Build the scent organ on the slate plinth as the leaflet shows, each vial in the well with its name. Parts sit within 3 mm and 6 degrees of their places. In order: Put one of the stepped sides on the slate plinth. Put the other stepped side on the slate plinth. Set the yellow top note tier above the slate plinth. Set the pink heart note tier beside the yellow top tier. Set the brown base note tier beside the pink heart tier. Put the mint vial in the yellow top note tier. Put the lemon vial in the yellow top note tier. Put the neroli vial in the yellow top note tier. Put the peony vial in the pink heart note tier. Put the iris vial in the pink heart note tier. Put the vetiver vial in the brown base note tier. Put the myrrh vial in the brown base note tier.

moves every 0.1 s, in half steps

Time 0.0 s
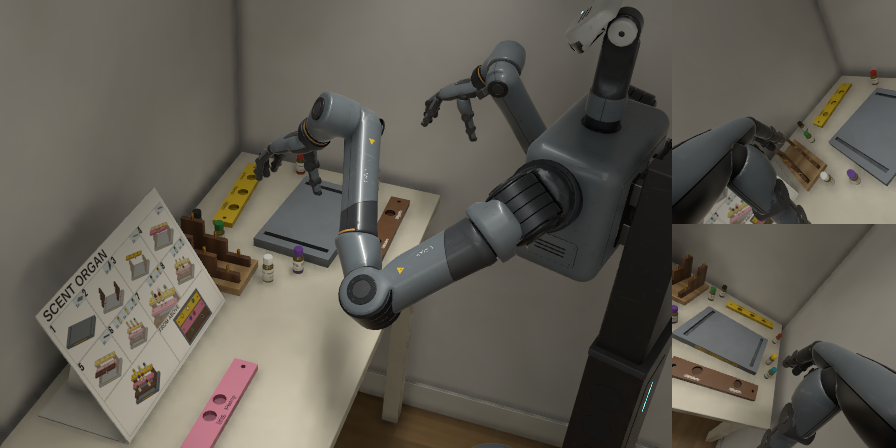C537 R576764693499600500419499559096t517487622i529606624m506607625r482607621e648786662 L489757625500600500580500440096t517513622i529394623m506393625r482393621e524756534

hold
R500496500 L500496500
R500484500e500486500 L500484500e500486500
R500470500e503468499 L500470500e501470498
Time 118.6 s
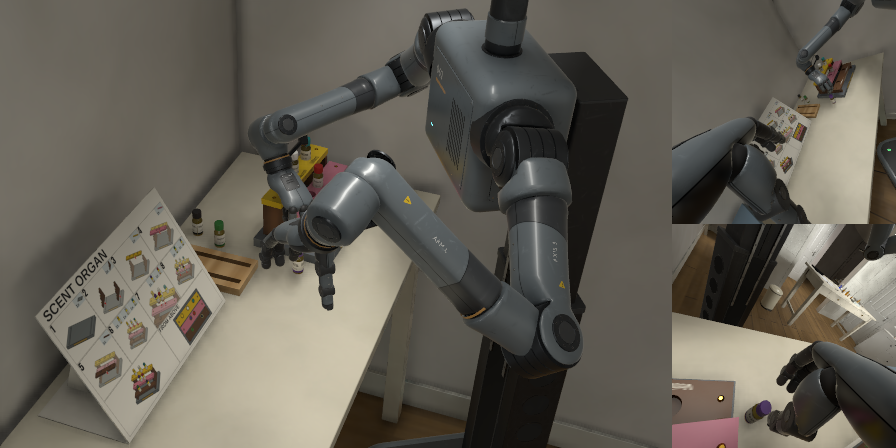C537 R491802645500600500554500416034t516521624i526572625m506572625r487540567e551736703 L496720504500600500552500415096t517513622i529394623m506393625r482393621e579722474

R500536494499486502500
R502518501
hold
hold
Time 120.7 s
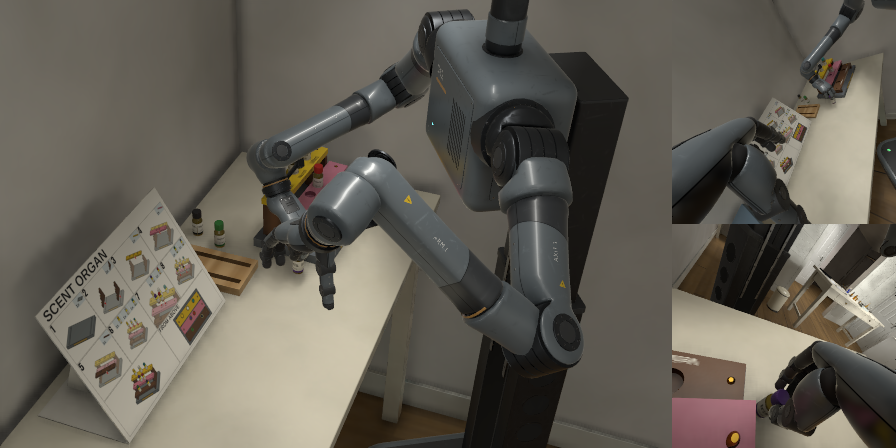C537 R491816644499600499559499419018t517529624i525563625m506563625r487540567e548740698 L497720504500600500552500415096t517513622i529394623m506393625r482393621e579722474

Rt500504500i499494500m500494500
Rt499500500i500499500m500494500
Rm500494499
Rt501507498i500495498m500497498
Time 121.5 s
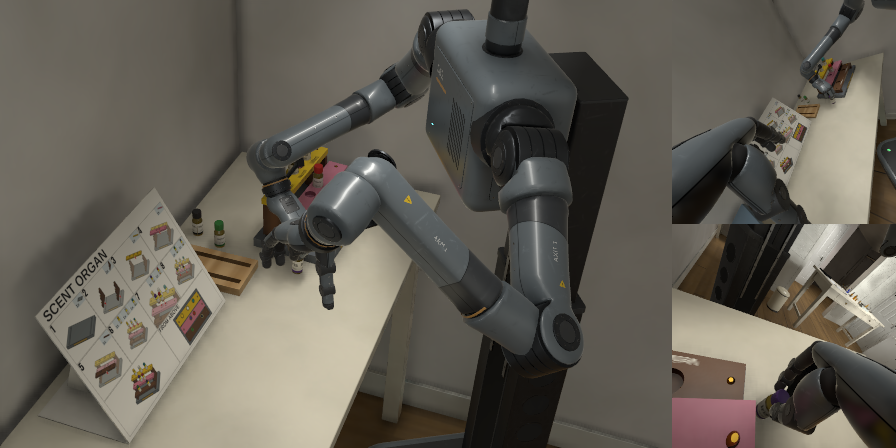C537 R491816644499600499559499419013t517531624i525561625m506560625r487540564e548740698 L497720504500600500552500415096t517513622i529394623m506393625r482393621e579722474

R502476501t501512496r500500497
R501446503500504500500r500500497
R500418511500506500500t501511497r500500497
R505400528500510500500t502512497i499492497
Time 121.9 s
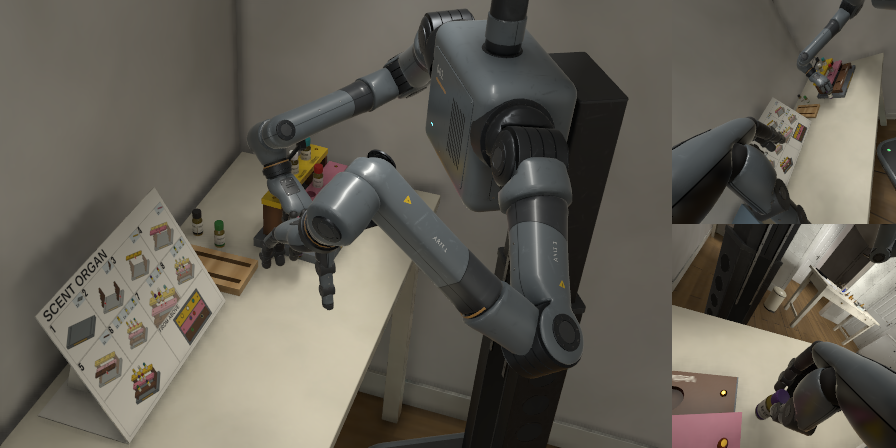C537 R491805645499600499557500418013t517531623i525561625m506559625r487540560e550736702 L497720504500600500552500415096t517513622i529394623m506393625r482393621e579722474

R508394549500514500500t502514496i499491497m500493497r500501497
R511410576500516500500t502515496i499490497e548452540
R514432599501516498500t502516495
R518456616501516498500r500501499
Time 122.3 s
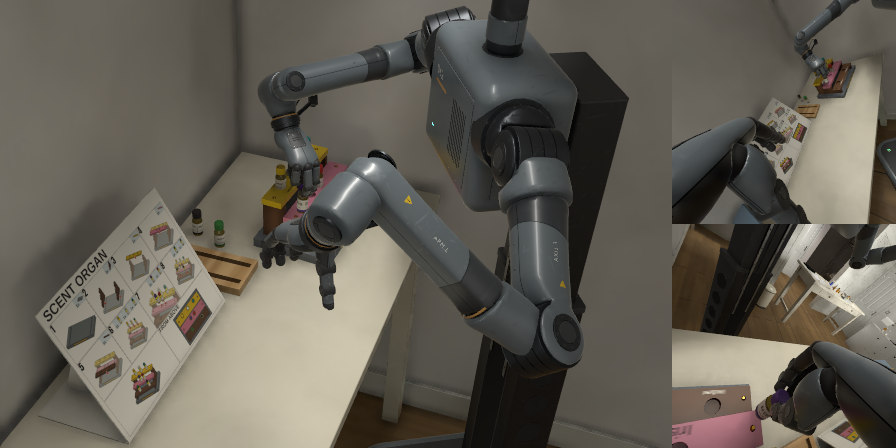C537 R493786660498600499548500412013t517531623i525560625m506559625r487541557e560725711 L497720504500600500552500415096t517513622i529394623m506393625r482393621e579722475

R519478619501516498500
R516506611500514500500
R513526592500512500500
R509532556501508498500
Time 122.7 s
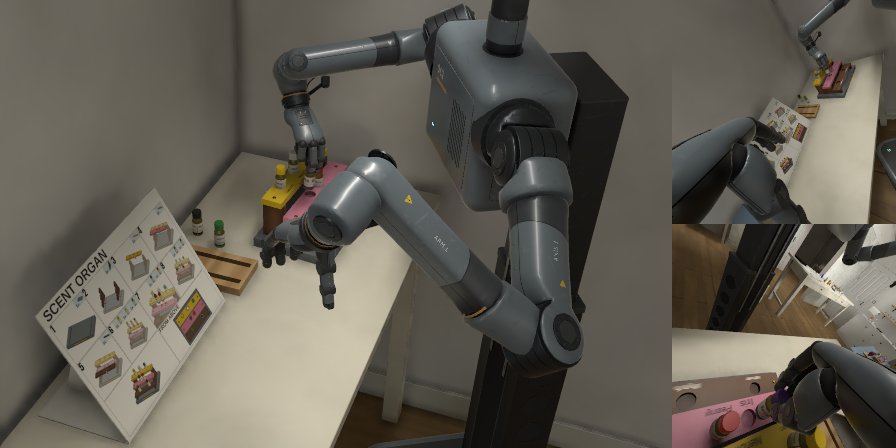C537 R497786685498600499537500407012t517531623i525561625m506559625r487542557e570720714 L497720504500600500552500415096t517513622i529394623m506393625r482393621e579722475

R503528523
R500518506
R500508500t502511497i499492497m500495498r500501499
hold
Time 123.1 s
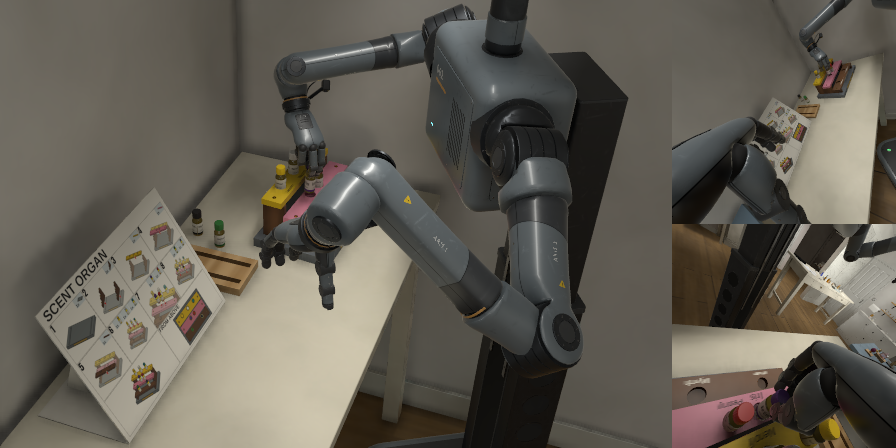C537 R497790687499600499537500407013t517531623i525560625m506559625r486542556e570721713 L497720504500600500552500415096t517513622i529394623m506393625r482393621e579722475

hold
R500500500
hold
R500502500
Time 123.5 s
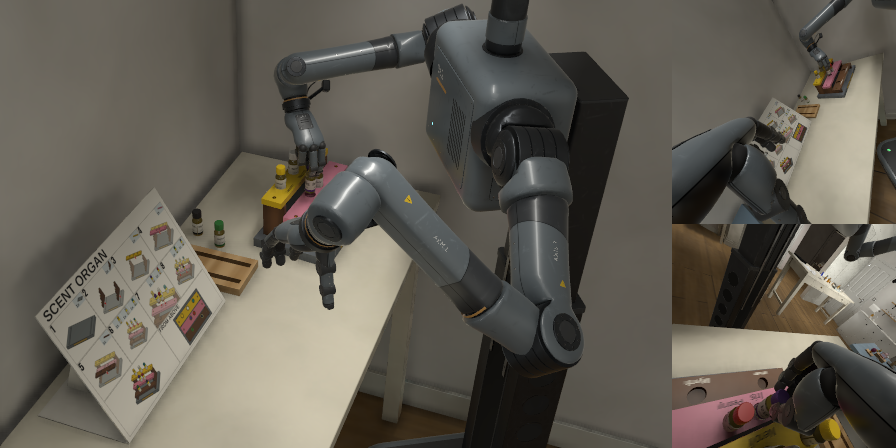C537 R497790687499600500537500407013t517530623i525560625m506559625r486543556e570721713 L497720504500600500552500415096t517513622i529394623m506393625r482393621e579722474

R498504499499502497500
R498508499500502494500
R498510499500500494500
R498512499
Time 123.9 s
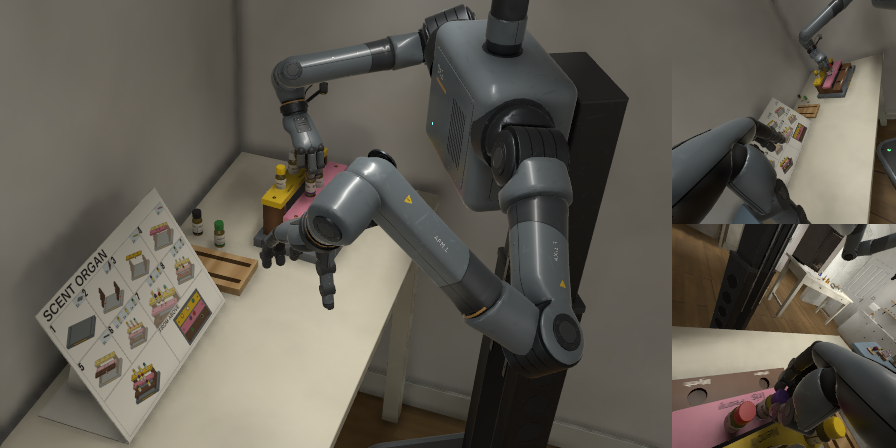C537 R497791687502600500536499407013t517530623i525560625m506559625r486543556e568722713 L497720504500600500552500415096t517513622i529394623m506393625r482393621e579722474

R500512500
R500512500
R500510500
R500510500
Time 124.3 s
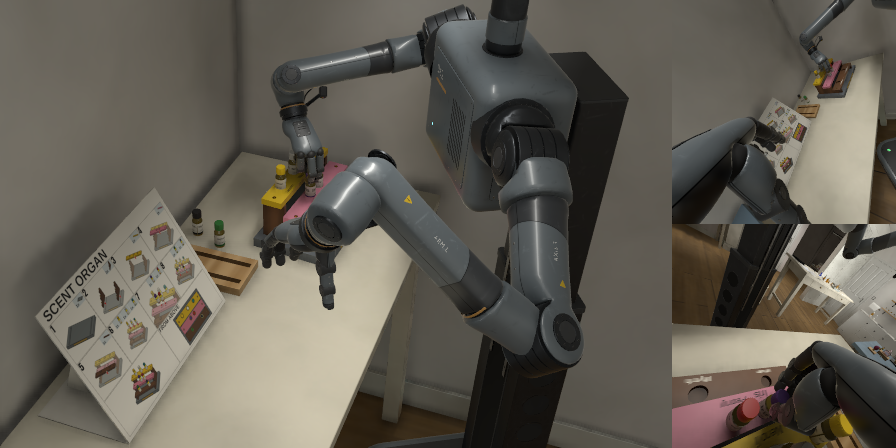C537 R497794687502600499536499407013t517530623i525560625m506559625r486543556e567723712 L497720504500600500552500415096t517513622i529394623m506393625r482393621e579722474

R500508500
R500504500
Rt501512497
Rt502514496i499491497
Rt502516495m500494497
Rt501512497i499493498m500496498
Rt500503499i500498499m500499499
R500500500t500499500i500501500m500501500
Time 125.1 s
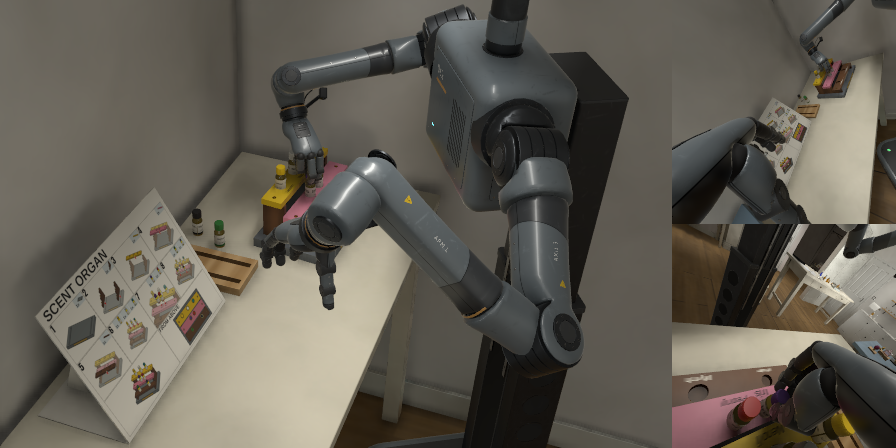C537 R497795687502600499536499407015t517529623i525561625m506560624r486543556e567723712 L497720504500600500552500415096t517513622i529394623m506393625r482393621e579722475

Rt500498500i500501500m500501500
R500496500t500498500i500502500m500502500
R500490500t500498500i500503500m500503500
R501480498t500494500i501507500m500509500r500499502
R498464490500502500500t500492500i501509500m500511500r500498506
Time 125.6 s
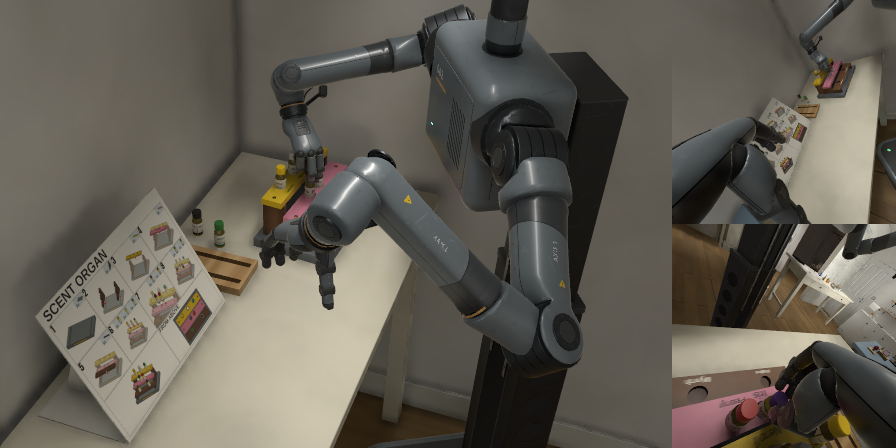C537 R497793686502600499536499407021t517526624i525565625m506563625r486543556e567722713 L497720504500600500552500415096t517513622i529394623m506393625r482393621e579722475

R493454475500508500500t500495500r500497507
R478464439499522502500r500498506
R462484406499534502500r500500505
R446494397499542502500
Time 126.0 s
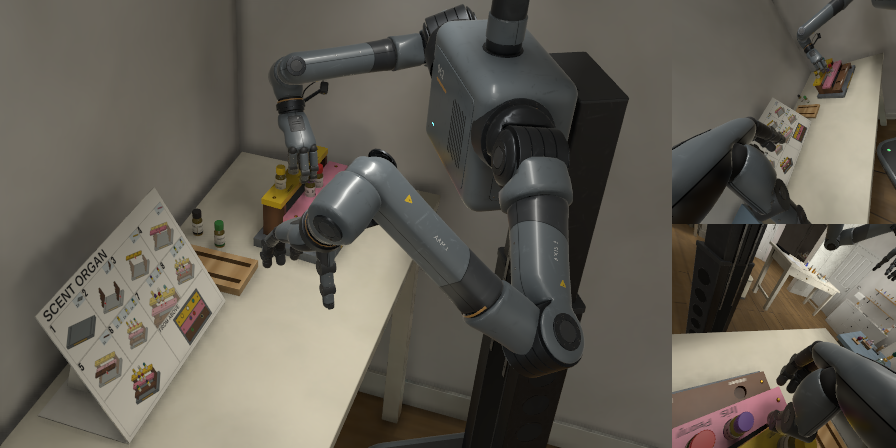C537 R492786674501600499522499402034t517521624i526572625m506572625r487540564e568724712 L497720504500600500552500415096t517513622i529394623m506393625r482393621e579722474

R432498404499546502500r500500503
R412504426499548502500
R397508450499552502500r500500501
R390518482501552503500
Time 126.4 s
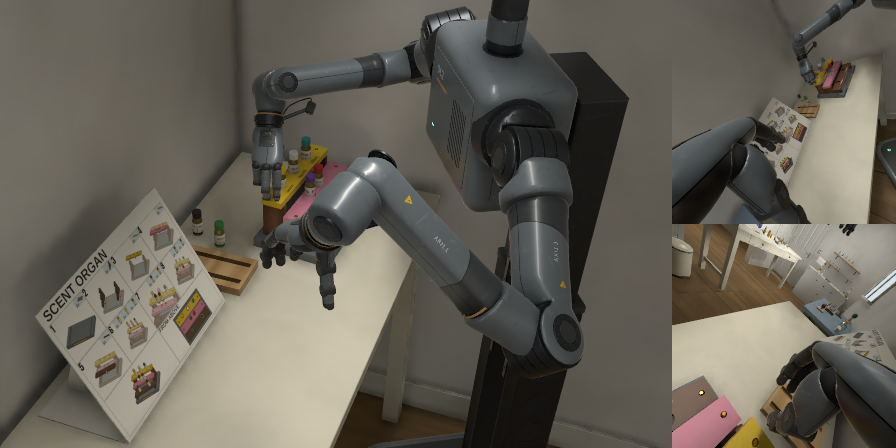C537 R474786658501600499486499401034t517521624i526572625m506572625r487540567e558731707 L497720504500600500552500415096t517513622i529394623m506393625r482393621e579722474

R388528509501552503500
R394542529501550503500
R407554541500546504500
R430566538502538505500
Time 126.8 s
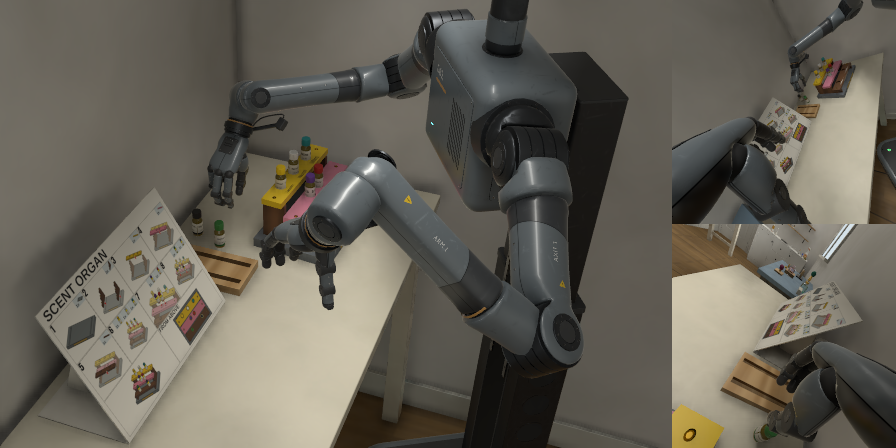C537 R451794662500600498451499413034t517521624i526572625m506572625r487540567e547737700 L497720504500600500552500415096t517513622i529394623m506393625r482393621e579722475

R453570530503530503500
R475556518502518501500
R492538508501510503500
R499520502
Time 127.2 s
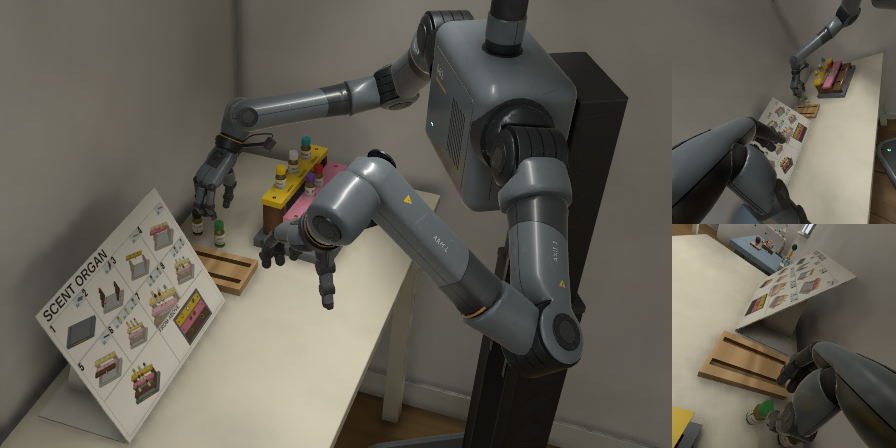C537 R444806666499600499438498421034t517521624i526572625m506572625r487540567e544741695 L497720504500600500552500415096t517513622i529394623m506393625r482393621e579722475

R501506503502502501500
hold
hold
R500508500
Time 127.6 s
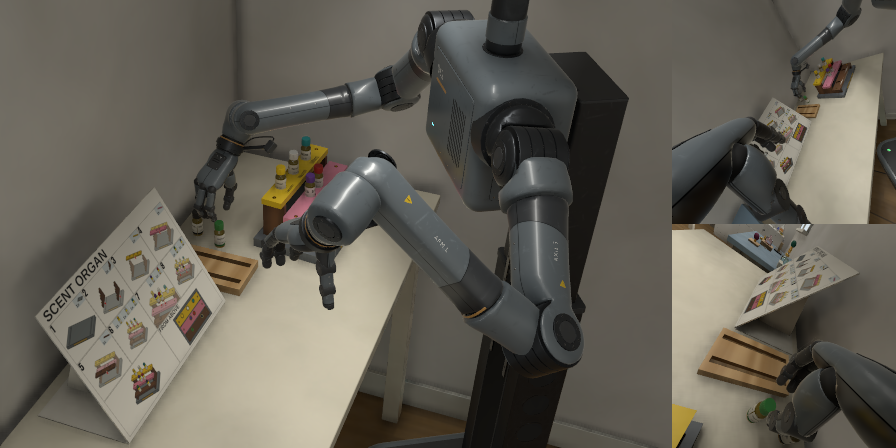C537 R445807667499600499437499422034t517521624i526572625m506572625r487540567e544741695 L497720504500600500552500415096t517513622i529394623m506393625r482393621e579722474

R499518502
R499532502
R500540500
R500536500
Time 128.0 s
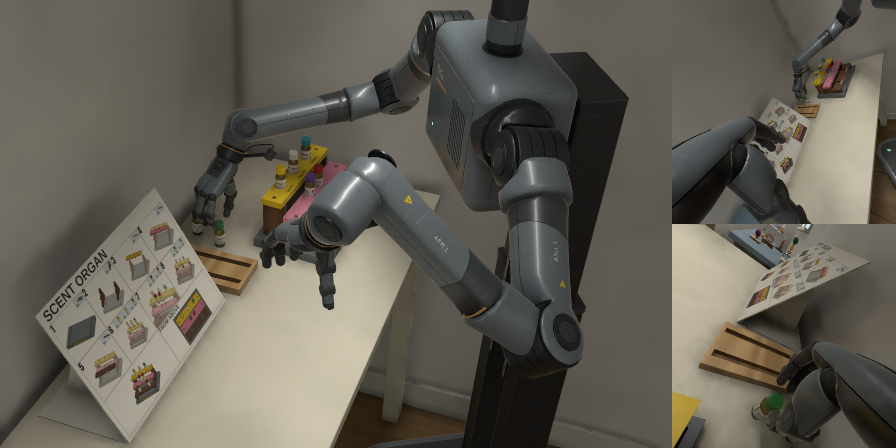C537 R444813667499600499437499422034t517521624i526572625m506572625r487540567e543743693 L497720504500600500552500415096t517513622i529394623m506393625r482393621e579722474

R500524500
R501512498
hold
hold
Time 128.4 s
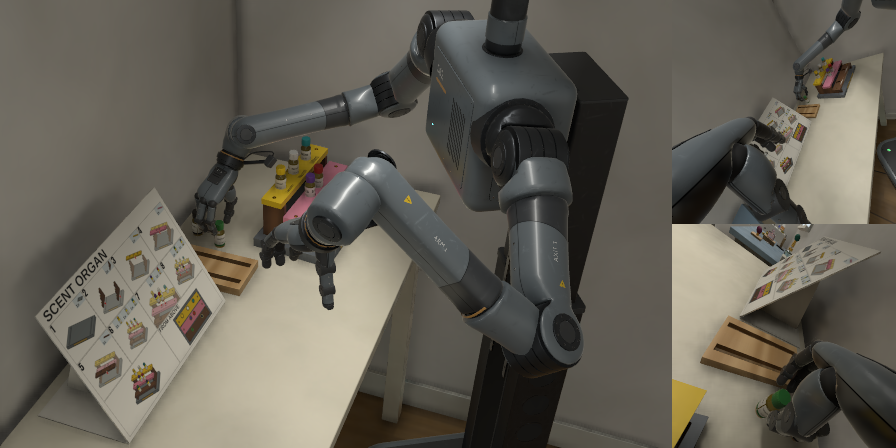C537 R444817667499600499437499422034t517521624i526572625m506572625r487540567e542743692 L497720504500600500552500415096t517513622i529394623m506393625r482393621e579722474

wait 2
Rt500505500i499494500m500495500
hold
Rt500505500i499494500m500495500
Rt500504500i499494500m500495500
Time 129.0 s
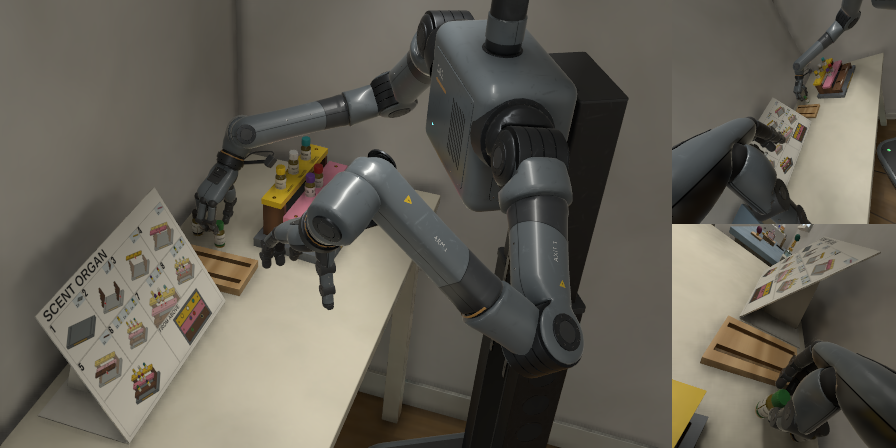C537 R444816667499600499437499422025t517526624i525566625m506568625r487540567e542743692 L497720504500600500552500415096t517513622i529394623m506393625r482393621e579722474

Rt500504500i499494500m500495500
Rt500504500i499494500m500495500
Rt500504500i499494500m500495500
Rt500499500i500499499m500495500
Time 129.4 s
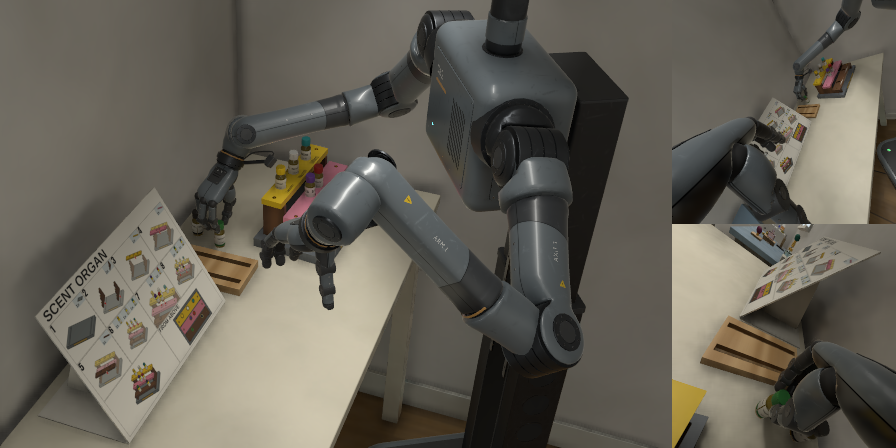C537 R444816667499600499437499422016t517529624i525561626m506562625r487540567e542743692 L497720504500600500552500415096t517513622i529394623m506393625r482393621e579722474

Rm500495500
Ri500500499m500495500
Rt501507498i500496499m500499499
Rt501514497i499493499m500498498r500500497
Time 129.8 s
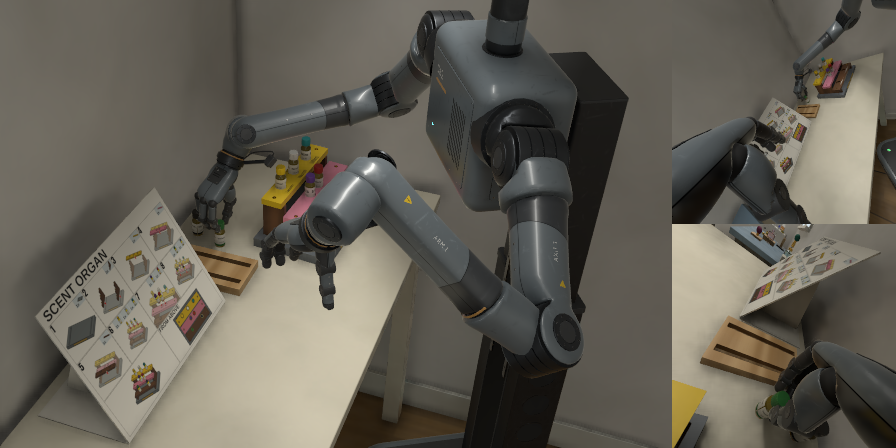C537 R444816667499600499437499422015t517527624i525560624m506558625r487540567e542743692 L497720504500600500552500415096t517513622i529394623m506393625r482393621e579722474

Rt501513497
Ri499493498m500496498r500500497
R500494500t501511498m500495498r500500497
R500484500t502511497r500500497
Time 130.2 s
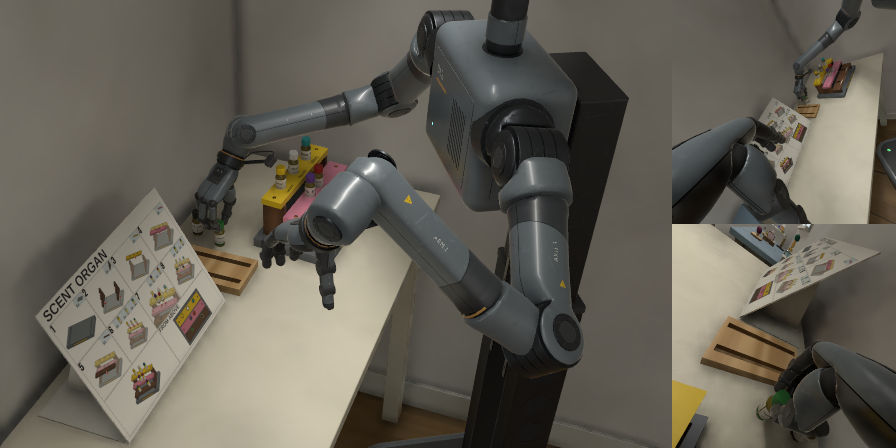C537 R445816667499600499437499422013t516530623i525560625m506559625r487540564e543743692 L497720504500600500552500415096t517513622i529394623m506393625r482393621e579722474

R503462499500498500500r500500497
R508432492500494500500t502512497r500500497
R523412477500490500500
R547408457500486500500i499492498r500501497
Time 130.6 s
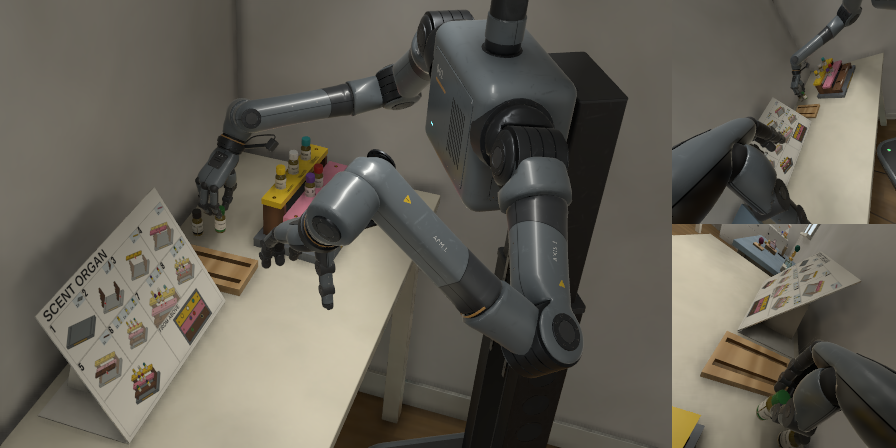C537 R447803664499600500441499419013t516530623i525560625m506559624r487540560e546740697 L496720504500600500552500415096t517513622i529394623m506393625r482393621e579722475

R570420443500480500500t502514496i499491497m500494497
R587434439500478500500t502515496i499490497
R603452446499476497500t502516495m500493497r500501499
R613468463499476497500
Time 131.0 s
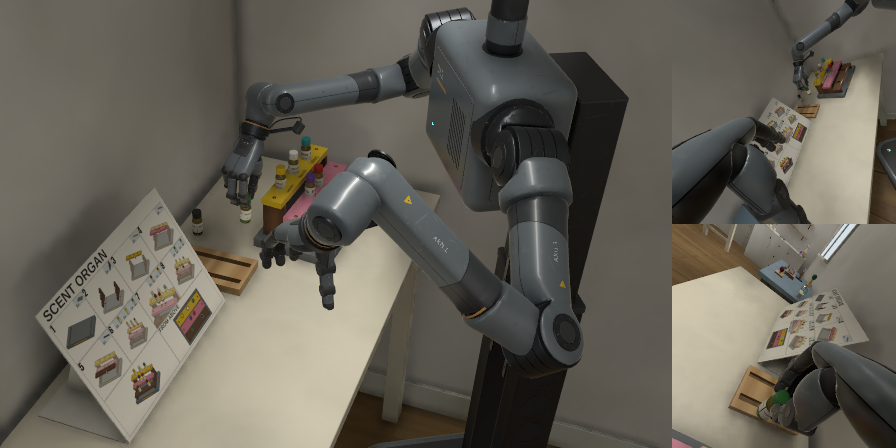C537 R462789653498600500452499412013t516530623i525559625m506559624r487541558e558736703 L497720504500600500552500415096t517513622i529394623m506393625r482393621e579722475

R616480497499474497500m500494497r500501499e584472522
R608492541498474499500
R601506569498474499500
R597518580499476497500
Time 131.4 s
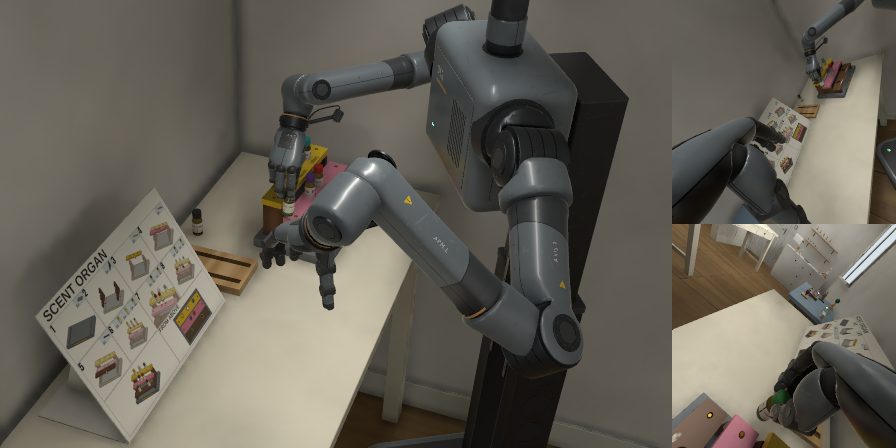C537 R488786658498600500472499404013t516530623i525559625m506559624r486543557e577728708 L497720504500600500552500415096t517513622i529394623m506393625r482393621e579722474

R588534574499482497500
R575550558501484498500
R555552539501488498500
R527542518501494498500
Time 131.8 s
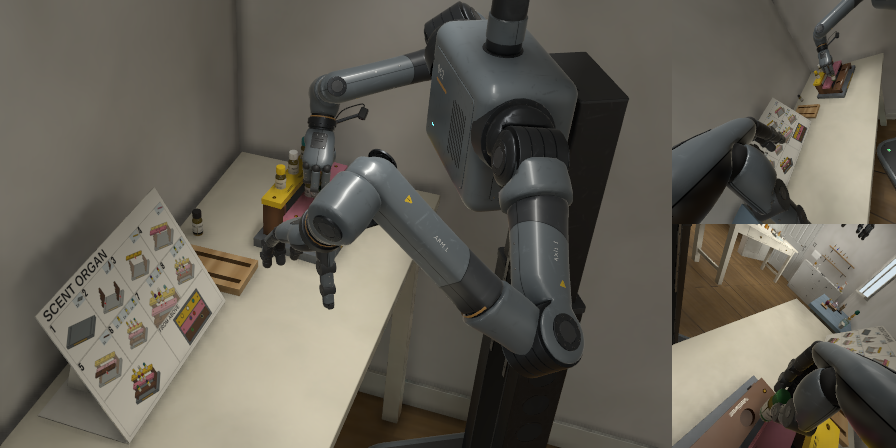C537 R503793670498600500483499401012t516530623i525560625m506559624r486543556e590722708 L497720504500600500552500415096t517513622i529394623m506393625r482393621e579722474

R508536512501498498500
R497528512
R489522515503500499500
hold
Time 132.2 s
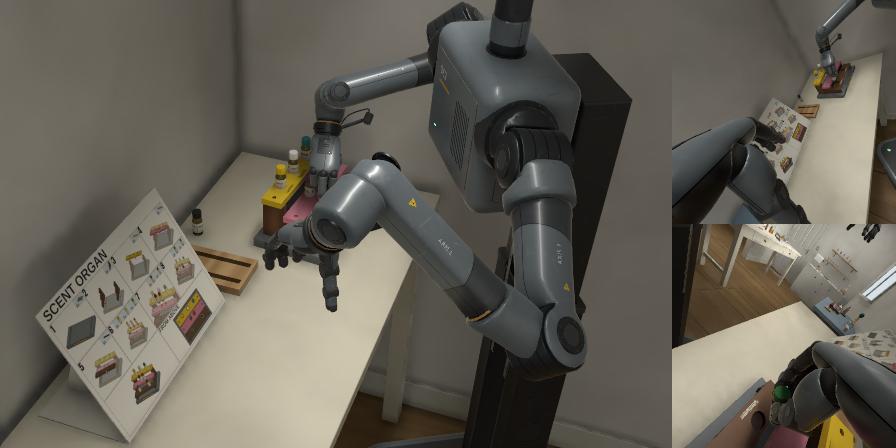C537 R507797670498600499486499401013t517532623i525561626m506562624r486543556e590722707 L498720503499600500552501415096t517513622i529394623m506393625r482393621e579722475

hold
hold
hold
hold
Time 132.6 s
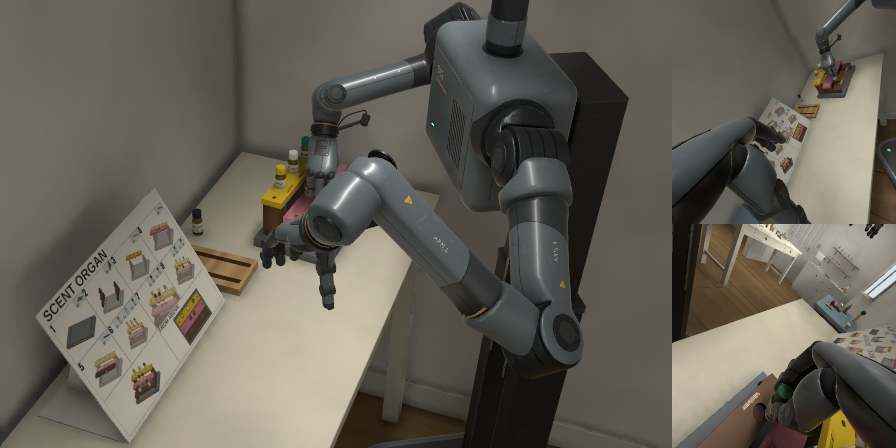C537 R506799672499600500485500401013t517531623i525560625m506561625r486543556e589723707 L496720504500600500552500415096t517513622i529394623m506393625r482393621e579722474

R500500500500500496500
R498500499498500488500
R495504502499500482500
R491508505499502478500
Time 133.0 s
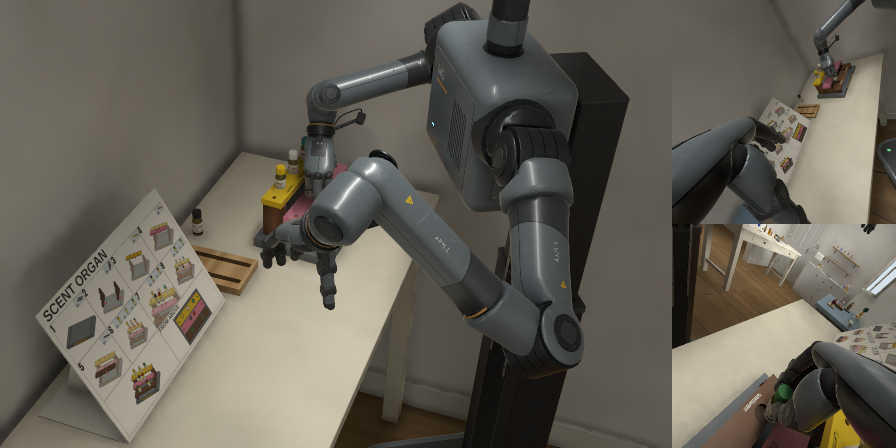C537 R506799672505600499485500401013t517531623i525560625m506561625r486543556e585724708 L497720504500600500552500415096t517513622i529394623m506393625r482393621e579722474

R491510505496502474500
R492510503496500472500
R492508503498500473500
R492508503498500475500
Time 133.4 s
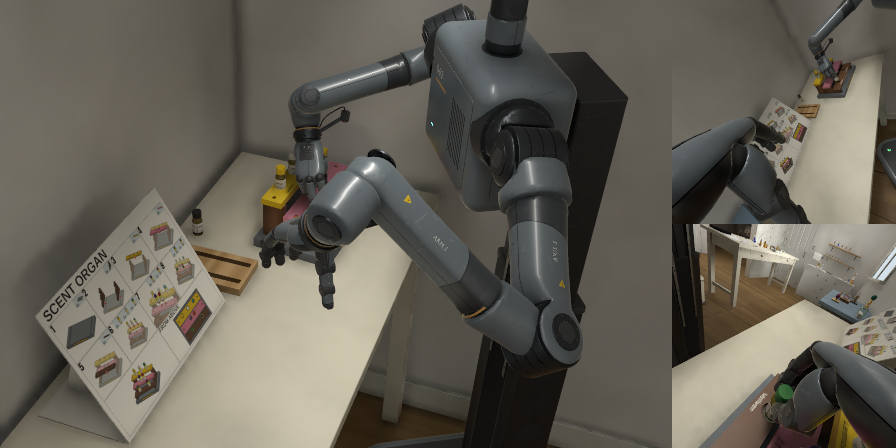C537 R504802673526596497485501401013t517531623i525560625m506561625r486543556e574726710 L497720504500600500552500415096t517513622i529394623m506393625r482393621e579722474

R495508502498500480500
R495506502499500487500
hold
R500500500501500498500
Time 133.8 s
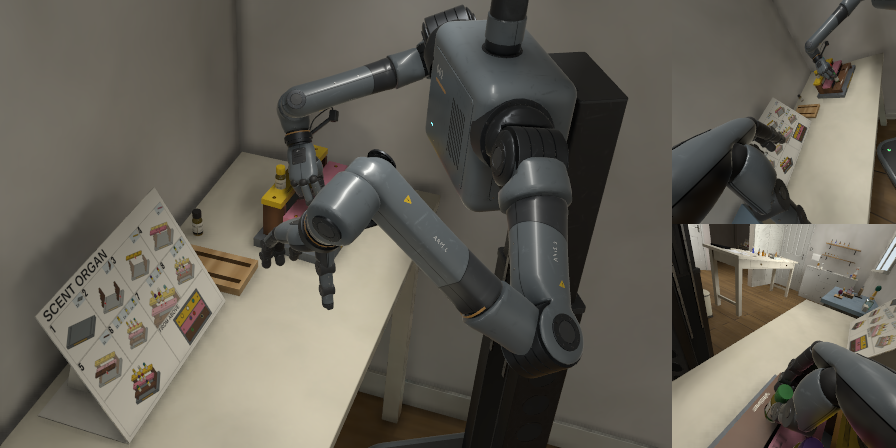C537 R504803673536593495485501401013t517531623i525560625m506561625r486543556e568728709 L497720504500600500552500415096t517513622i529394623m506393625r482393621e579722474

hold
hold
R500500500499500502500
R503502497497500507500
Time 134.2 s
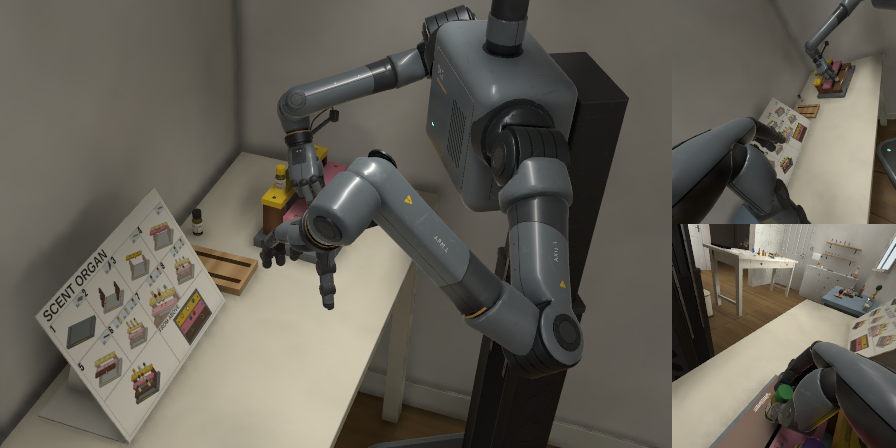C537 R504803673537593495485501401013t517531623i525560625m506561625r486543556e568728709 L497720504500600500552500415096t517513622i529394623m506393625r482393621e579722474

R509504495495500513500
R511504494493500517500
R509506495495500511500
R503508497
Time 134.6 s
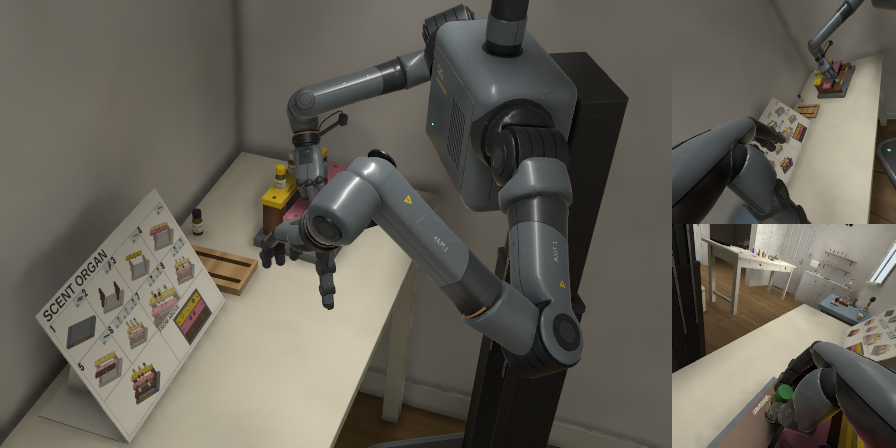C537 R505804672528596492485496401013t517531623i525560625m506561625r486543556e574728709 L497720504500600500552500415096t517513622i529394623m506393625r482393621e579722474

R498510499
R496512500
R500512500
R503510499
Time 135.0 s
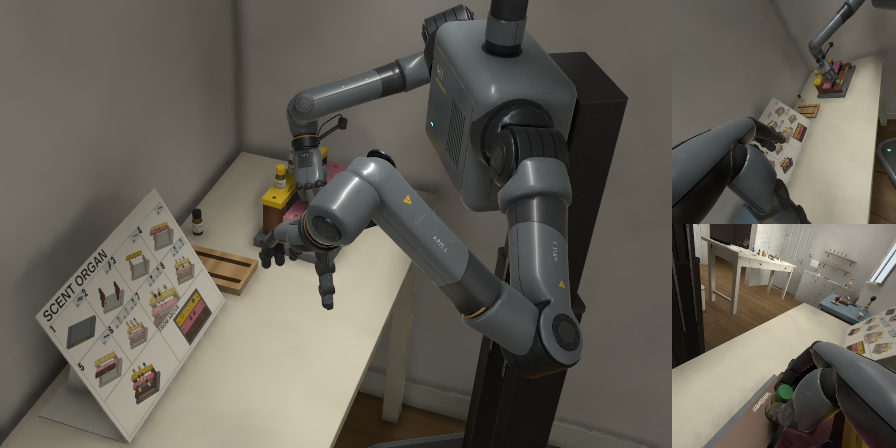C537 R505806672528596492485496401013t517531623i525560625m506561625r486543556e573729708 L496720504500600500552500415096t517513622i529394623m506393625r482393621e579722474

R503508499
R500504500
hold
hold
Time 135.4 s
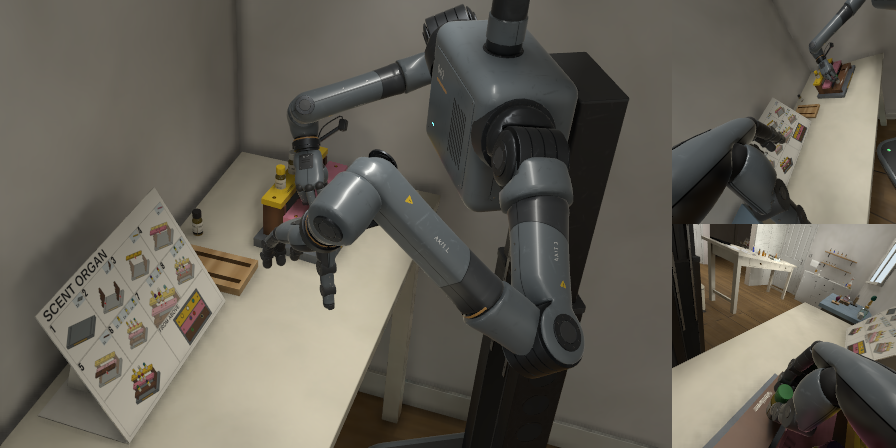C537 R505807672528596492485496401013t517531623i525560625m506561625r486543556e573729708 L497720504500600500552500415096t517513622i529394623m506393625r482393621e579722474

R500494500
R500484500
R500480500
R502480501
